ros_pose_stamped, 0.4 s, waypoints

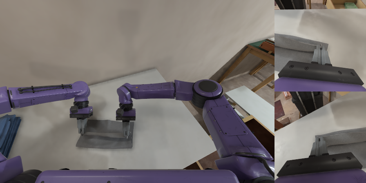R 285 56 884, -74 1 -68, 1 100 0, 4. L 298 285 884, -74 0 -67, 0 100 0, 5. Base. Head 0 52. Camera 126 0 1426, 62 0 -78, 0 -100 0
right_pose: {position: {x: 0.2852, y: 0.0562, z: 0.8839}, orientation: {x: -0.004, y: -0.916, z: -0.001, w: 0.401}}
right_gripper: {position: 0.0036}
left_pose: {position: {x: 0.2980, y: 0.2847, z: 0.8842}, orientation: {x: 0.000, y: -0.915, z: 0.000, w: 0.404}}
left_gripper: {position: 0.0051}
base: {forward: 0.0000, left: 0.0000, turn_left: 0.000}
head: {pan: -0.001, tilt: 0.901}

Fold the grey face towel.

right_pose: {position: {x: 0.3179, y: 0.0555, z: 0.8503}, orientation: {x: -0.002, y: -0.905, z: 0.000, w: 0.425}}
right_gripper: {position: 0.0006}
left_pose: {position: {x: 0.3311, y: 0.2853, z: 0.8507}, orientation: {x: -0.001, y: -0.905, z: -0.001, w: 0.426}}
left_gripper: {position: 0.0070}
base: {forward: 0.0001, left: 0.0000, turn_left: 0.000}
head: {pan: 0.000, tilt: 0.901}
